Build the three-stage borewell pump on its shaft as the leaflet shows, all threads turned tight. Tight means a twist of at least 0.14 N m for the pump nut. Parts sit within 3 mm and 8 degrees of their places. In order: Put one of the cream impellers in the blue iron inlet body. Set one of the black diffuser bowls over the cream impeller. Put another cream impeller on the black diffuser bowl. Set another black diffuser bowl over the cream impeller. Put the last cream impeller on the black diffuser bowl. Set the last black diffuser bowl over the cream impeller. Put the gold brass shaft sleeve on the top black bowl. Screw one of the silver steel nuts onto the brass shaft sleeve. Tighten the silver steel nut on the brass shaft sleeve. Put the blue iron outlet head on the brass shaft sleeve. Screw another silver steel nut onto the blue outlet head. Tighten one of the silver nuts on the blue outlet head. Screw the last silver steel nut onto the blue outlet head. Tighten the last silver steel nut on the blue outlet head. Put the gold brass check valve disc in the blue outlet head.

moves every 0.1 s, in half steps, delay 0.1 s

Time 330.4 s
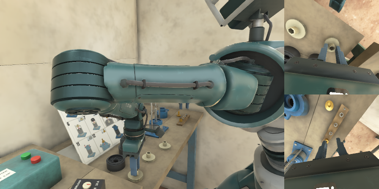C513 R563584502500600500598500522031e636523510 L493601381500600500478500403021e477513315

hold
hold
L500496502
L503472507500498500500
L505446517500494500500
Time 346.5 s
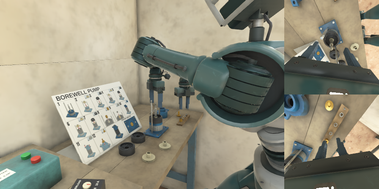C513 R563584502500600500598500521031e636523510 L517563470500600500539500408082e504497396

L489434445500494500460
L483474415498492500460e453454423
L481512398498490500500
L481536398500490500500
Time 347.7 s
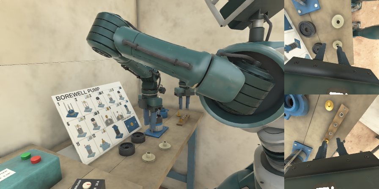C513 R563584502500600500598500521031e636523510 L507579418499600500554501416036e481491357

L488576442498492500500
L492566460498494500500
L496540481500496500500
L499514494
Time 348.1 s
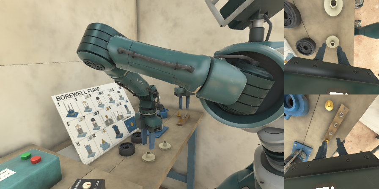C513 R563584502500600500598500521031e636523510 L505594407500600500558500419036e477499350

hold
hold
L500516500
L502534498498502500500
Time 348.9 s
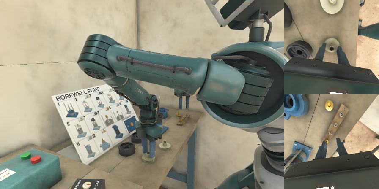C513 R563584502500600500598500522031e636523510 L505602407500600499558499418036e476503352

hold
L500500500
hold
L500500502500500500464
hold
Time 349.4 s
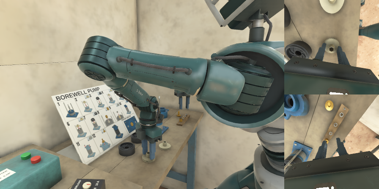C513 R563584502500600500598500522031e636523510 L505603407500600499558499418034e476504353

L500500500
hold
hold
hold
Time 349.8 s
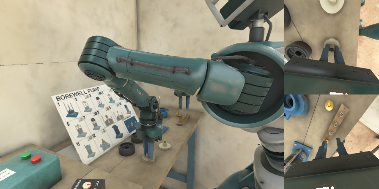C513 R563584502500600500598500522031e636523510 L505603407500600499558499418017e476504353

L500484500e503482497
L502456502500502500500
L503428513500504500500
L506412528500506500500
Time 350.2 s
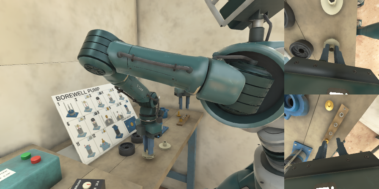C513 R563584502500600500598500521031e636523510 L505597407500600500557500418017e477501352

L509406545500508500500
L512408560500508500500
L512414568500508500500e522462539
L513420574500508498500
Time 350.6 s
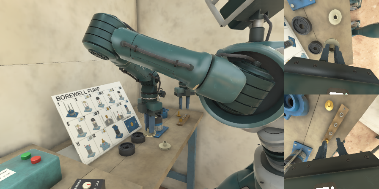C513 R563584502500600500598500521031e636523510 L507578417500600500553500415017e480493353

L514426579500508498500
L515430583500508500500
L516436589500508500500
L517442592500508500500
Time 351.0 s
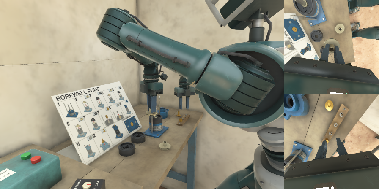C513 R563584502500600500598500521031e636523510 L511561437500600499547499412017e487487368

L517450594502506500500
L518456598502506500500
L517472602502508500500e555510585
L517494604500508500500
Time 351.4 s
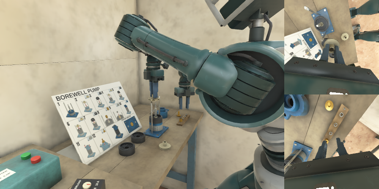C513 R563584502500600500598500522031e636523510 L515552457500600499542499409017e497488385

L514522589502508500500
L508550559502506500500
L502552529502504502500
L500530510
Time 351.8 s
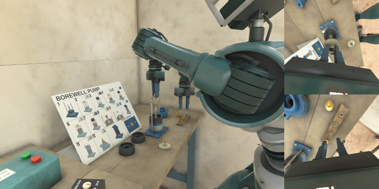C513 R563584502500600500598500522031e636523510 L517558470501600499538499408017e505494396

hold
L498500500
hold
L498508500
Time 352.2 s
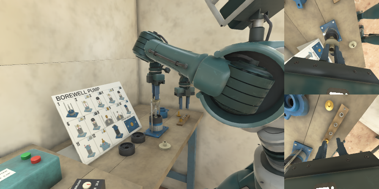C513 R563584502500600500598500522031e636523510 L517560471500600500538500407017e505496397

L498522500
L498536500
L500546500
L500544500
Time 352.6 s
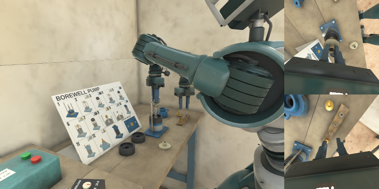C513 R563584502500600500598500521031e636523510 L517567471500600499538500407017e504500398

L500532500
L500518500
L500508500
hold
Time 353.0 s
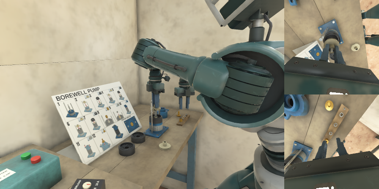C513 R563584502500600500598500521031e636523510 L517571471500600500538500407017e504502398

hold
L498526500
L498552500
L498556500
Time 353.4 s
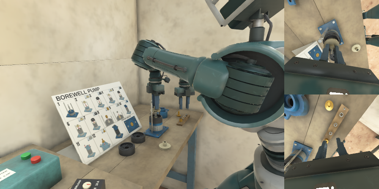C513 R563584502500600500598500521031e636523510 L517575471500600500538500407017e504503398

L498542502
L498522502
L498508500
hold
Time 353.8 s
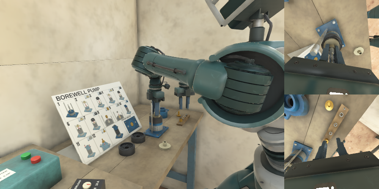C513 R563584502500600500598500522031e636523510 L517582471500600500538500407017e504508399

hold
L498502500500500500512
hold
hold
hold
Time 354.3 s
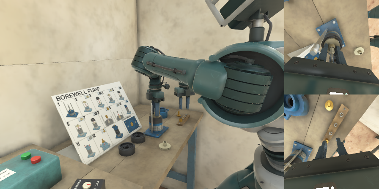C513 R563585502500600500598500522031e636523510 L517582471500600500538500407029e503508399

L502494500
L500468500
L500434500
L500406500
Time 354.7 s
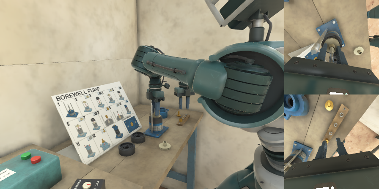C513 R563584502500600500598500522031e636523510 L517578471500600500538500407029e503504398

L499396496e507442485
L483410474
L464436449500498500540
L448476426500498498540
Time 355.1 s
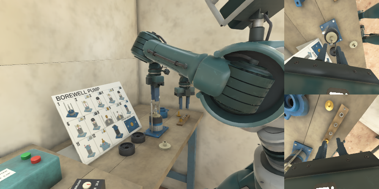C513 R563584502500600500598500521031e636523510 L515560469500600500538500407029e503495395

L440510416500498500540
L439534413498498500540
L441544414498500500539
L442552416500500500500e455510425
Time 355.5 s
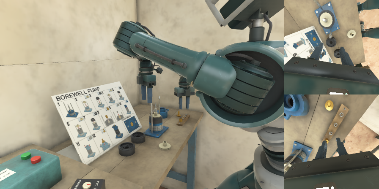C513 R563584502500600500598500522031e636523510 L503560453500600500539500408058e491492379

L443558420500498500500e462514429
L447564423e467520434
L448570426
L451574432
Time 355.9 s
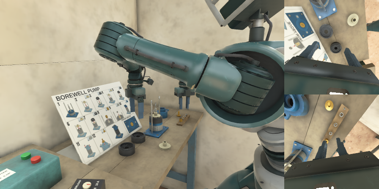C513 R563584502500600500598500521031e636523510 L490574434500600500540500408088e480497361

L456580439500498500500
L467580454
L478572469
L491544486
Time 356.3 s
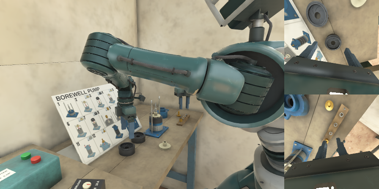C513 R563584502500600500598500521031e636523510 L482590422501600500541500409088e476505353

L497516495
L500500500500498502500
hold
hold
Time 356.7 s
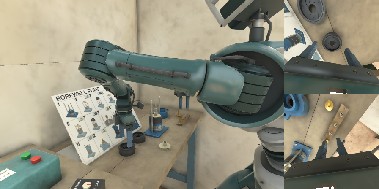C513 R563584502500600500598500521031e636523510 L481594421500600500541500409088e476506353

L502520500
L504538501498502500500
L504546501
L502540500500500500500e500514510
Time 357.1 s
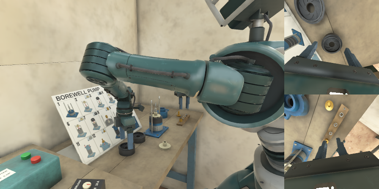C513 R563584502500600500598500522031e636523510 L482599421500600499541499409088e476509356

L500526500
L498510500
hold
L500500500
